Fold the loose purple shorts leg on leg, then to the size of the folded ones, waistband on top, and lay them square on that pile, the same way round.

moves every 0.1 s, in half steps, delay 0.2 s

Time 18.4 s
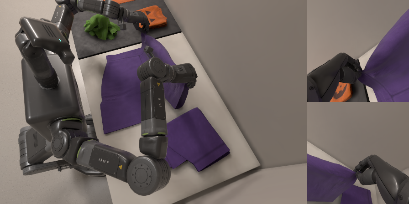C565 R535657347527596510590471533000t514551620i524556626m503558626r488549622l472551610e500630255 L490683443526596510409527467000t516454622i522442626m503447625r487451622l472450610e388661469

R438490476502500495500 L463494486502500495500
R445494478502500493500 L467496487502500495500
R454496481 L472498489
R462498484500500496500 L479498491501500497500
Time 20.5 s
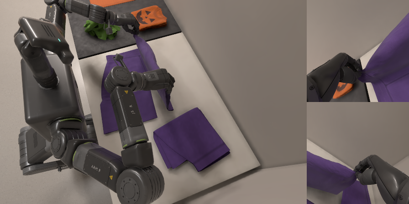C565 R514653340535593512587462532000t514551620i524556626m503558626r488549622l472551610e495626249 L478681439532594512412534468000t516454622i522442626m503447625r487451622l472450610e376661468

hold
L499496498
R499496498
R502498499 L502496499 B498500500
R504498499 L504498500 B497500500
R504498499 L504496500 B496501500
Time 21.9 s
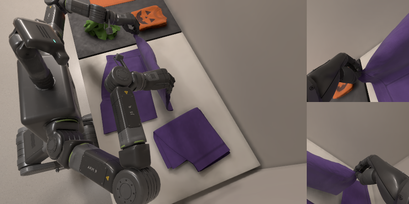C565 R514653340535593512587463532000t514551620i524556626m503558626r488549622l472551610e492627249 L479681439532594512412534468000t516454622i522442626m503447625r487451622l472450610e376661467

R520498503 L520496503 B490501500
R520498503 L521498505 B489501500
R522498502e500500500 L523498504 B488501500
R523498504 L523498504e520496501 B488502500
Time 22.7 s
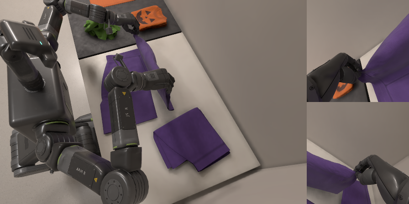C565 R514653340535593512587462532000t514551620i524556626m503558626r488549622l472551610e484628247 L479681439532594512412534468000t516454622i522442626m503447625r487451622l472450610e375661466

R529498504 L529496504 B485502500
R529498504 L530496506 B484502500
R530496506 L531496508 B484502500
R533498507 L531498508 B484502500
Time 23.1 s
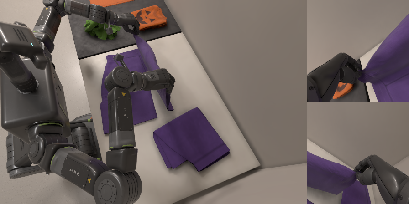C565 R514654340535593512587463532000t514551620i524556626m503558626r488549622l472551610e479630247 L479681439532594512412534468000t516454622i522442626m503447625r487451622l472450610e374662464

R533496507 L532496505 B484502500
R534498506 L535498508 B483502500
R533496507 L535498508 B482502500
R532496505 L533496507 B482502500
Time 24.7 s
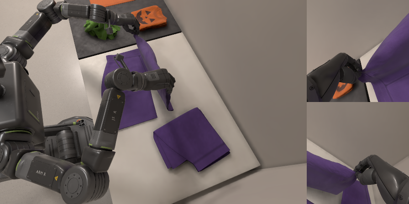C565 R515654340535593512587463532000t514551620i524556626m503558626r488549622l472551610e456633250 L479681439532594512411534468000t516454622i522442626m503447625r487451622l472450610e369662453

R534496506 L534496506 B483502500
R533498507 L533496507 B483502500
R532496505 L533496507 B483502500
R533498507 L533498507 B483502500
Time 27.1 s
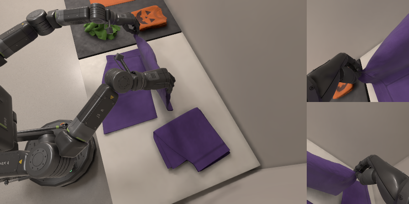C565 R515653340535593512587463532000t514551620i524556626m503558626r488549622l472551610e428636265 L479681439532594512412534468000t516454622i522442626m503447625r487451622l472450610e364660430

R504500499 L504498500 B497501500
hold
R499496498
hold
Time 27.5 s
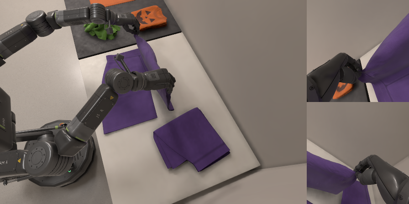C565 R515654340535593513587463532000t514551620i524556626m503558626r488549622l472551610e427637267 L479681439532594512412534468000t516454622i522442626m503447625r487451622l472450610e364660428

hold
hold
hold
hold
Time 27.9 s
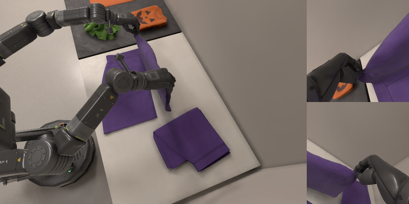C565 R515653340535593512587463532000t514551620i524556626m503558626r488549622l472551610e427637267 L479681439532594512412534468000t516454622i522442626m503447625r487451622l472450610e364660428

hold
R497498499
hold
hold
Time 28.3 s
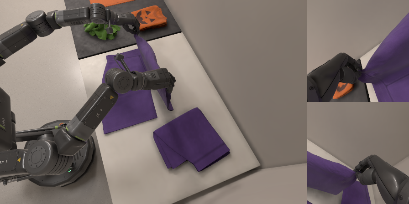C565 R515653340535593512587462532000t514551620i524556626m503558626r488549622l472551610e427637267 L479681439532594512412534468000t516454622i522442626m503447625r487451622l472450610e364660428

hold
hold
hold
hold
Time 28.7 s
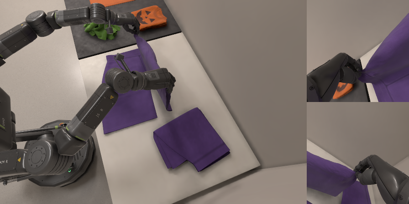C565 R515653340535593512587462532000t514551620i524556626m503558626r488549622l472551610e427637267 L479681439532594512412534468000t516454622i522442626m503447625r487451622l472450610e364660428

hold
hold
hold
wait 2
R479488491504500492500 L485490495504500488500
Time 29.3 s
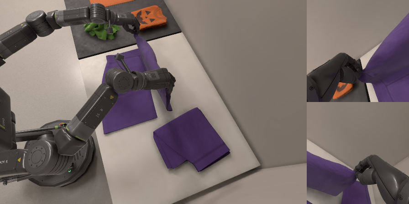C565 R515654340535593512587462532000t514551620i524556626m503558626r488549622l472551610e427637267 L479681439532594512412534468000t516454622i522442626m503447625r487451622l472450610e364660428

R460480485505500485500 L472482489507500478500
R440474476509500479500 L458480486509500473500
R426478472509500478500 L452480481510500475500
R417490467509500478500e489502412 L448490481508500476500
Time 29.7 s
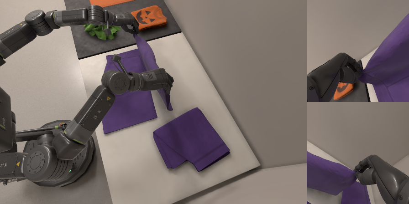C565 R512652339540591514585458531000t514551620i524556626m503558626r488549622l472551610e427636261 L477680439538591514414541469000t516454622i522442626m503447625r487451622l472450610e360661432

R413502466509500478500e487506419 L445494480508500476500
R408512464509500478500 L441504479508500476500
R403522464510500475500 L438510478508500476500
R404538466509500478500 L440522477509500478500
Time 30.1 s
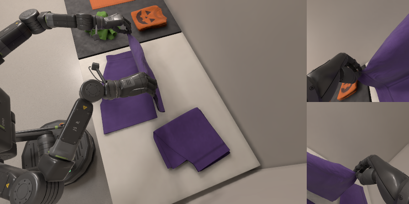C565 R497650334553582519577443528000t514551620i524556626m503558626r488549622l472551610e424636244 L468678435553582519423557472000t516454622i522442626m503447625r487451622l472450610e348667439

R408550466509500478500e489538447 L443528479509500478500
R415558468508500480500 L447534479509500478500
R418564469508500480500 L451538482508500480500
R426566472505500485500 L455540483507500485500e459532505
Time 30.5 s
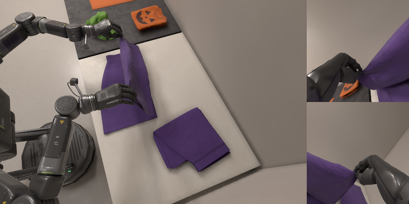C565 R479656328566571524567430524000t514551620i524556626m503558626r488549622l472551610e422643231 L457681431566571524433570475000t516454622i522442626m503447625r487451622l472450610e336675444

R435566475503500490500 L461538487505500490500
R447560479502502495500e500532489 L468534489
R457554482e500524496 L473530491501500497500
R467544487 L480524492
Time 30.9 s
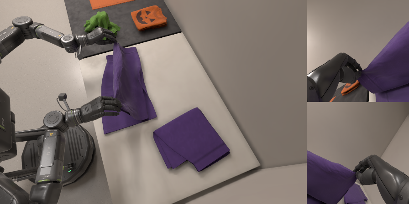C565 R464668323573562527558422521000t514551620i524556626m503558626r488549622l472551610e421652225 L448689428574562527441578479000t516454622i522442626m503447625r487451622l472450610e327682445

R475536490498500501500 L483520494
R487520494 L490510497
R494506496
hold
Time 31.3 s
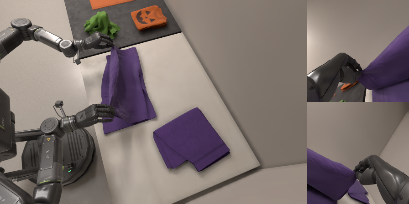C565 R458678320574561527558421521000t514551620i524556626m503558626r488549622l472551610e421657224 L444694426574561527442579479000t516454622i522442626m503447625r487451622l472450610e323685445

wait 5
L498498501
hold
hold
R507486502501500502500 L503490501499500503500
R517476504499500503500 L508484504
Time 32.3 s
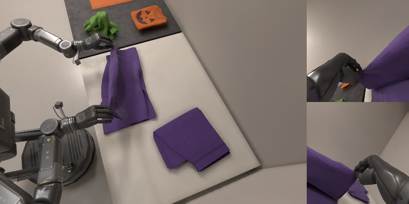C565 R457679320574562527558421521000t514551620i524556626m503558626r488549622l472551610e421657224 L444695427574562527442579479000t516454622i522442626m503447625r487451622l472450610e323685445

R526464507498500505500 L515476505498500505500
R531462510498500505500 L517478506498500507500
R537456512498500507500e500470506 L519472506496500508500
R541454512498500507500e501468508 L522472507497500510500
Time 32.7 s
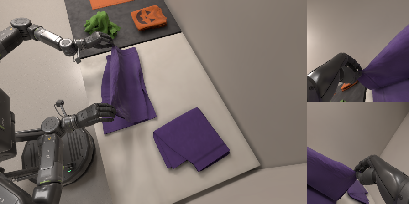C565 R460675321573563526559423522000t514551620i524556626m503558626r488549622l472551610e421655224 L445693427573563526440577478000t516454622i522442626m503447625r487451622l472450610e324684445

R546450515498500507500e501464515 L524468508497500510500
R551450515496500508500e503472514 L527470509497500510500
R556448518497500510500e504468522 L529470510495500510500
R558448519497500510500 L532474511496500512500
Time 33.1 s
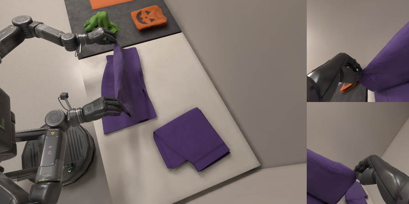C565 R468667323570567525563426523000t514551620i524556626m503558626r488549622l472551610e421649226 L450688429569568525436573477000t516454622i522442626m503447625r487451622l472450610e329680445

R563446519497500510500 L535472513496500512500
R563448521495500510500 L535474513497500510500m502510495
R566450522496500512500 L537476512497500510500
R566458522496500512500e510472543 L537478512497500510500
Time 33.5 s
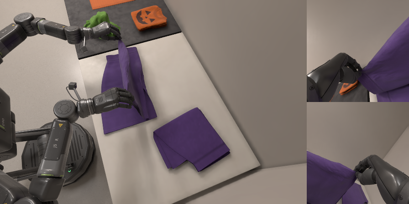C565 R480658327565573523568431524000t514551620i524556626m503558626r488549622l472551610e422643231 L456683431563574523430567475000t516454622i522442626m503447625r487451622l472450610e335675444

R567468520497500510500e511476547 L535478513495500510500
R565478520497500510500e512482549 L533480513497500510500
R563484519497500510500 L532482511497500510500
R558488519496500508500 L532486511496500508500
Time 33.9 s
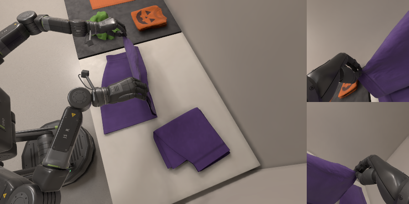C565 R493650332558578521574438527000t514551620i524556626m503558626r488549622l472551610e424638239 L464680434558579521426561473000t516454622i522443626m505447625r487451622l472450610e343670442

R556492518496500508500 L529488510496500508500
R551494517496500508500 L527488509498500505500
R544494514496500506500 L522490507500498504500e527482486
R536496510497502503500 L517492506500498504500
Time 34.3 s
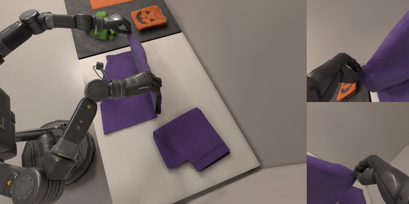C565 R505648336553583520578444528000t514551620i524556626m503558626r488549622l472551610e425636249 L470678436553583518422556472000t516454622i522443626m505447625r487451622l472450610e350667439

R519496506
R506498500 L502494499
R499498496500500500500
hold
